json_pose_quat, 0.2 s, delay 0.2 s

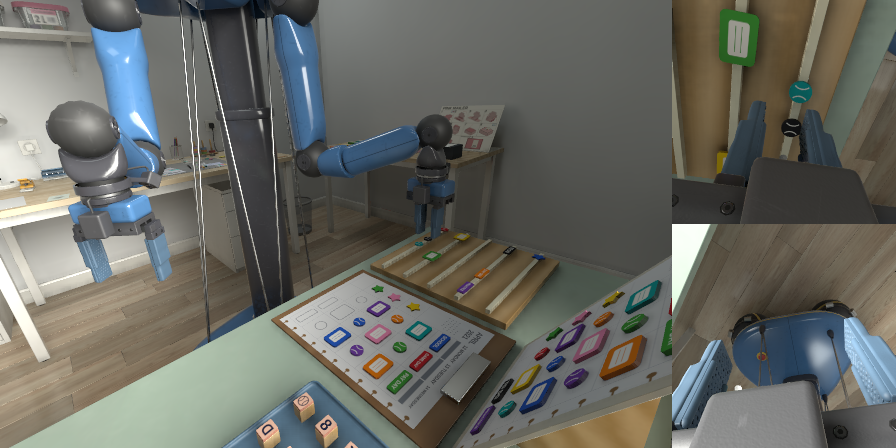R 500 -27 117, 0 0 -100, 0 -100 0, 94. L 232 510 58, 0 0 -100, -71 -71 0, 30. Base. Camera 936 339 362, -93 -6 -37, -5 100 -5
{"right": {"position": [0.500, -0.027, 0.117], "rotation": [0.000, -1.000, 0.000, 0.000], "gripper": 0.094}, "left": {"position": [0.232, 0.510, 0.058], "rotation": [0.000, -0.924, 0.382, -0.002], "gripper": 0.030}, "base": [0.000, 0.000, 0.000]}

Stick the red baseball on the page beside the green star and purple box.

{"left": {"position": [0.166, 0.561, 0.058], "rotation": [0.001, -0.924, 0.382, 0.001]}}
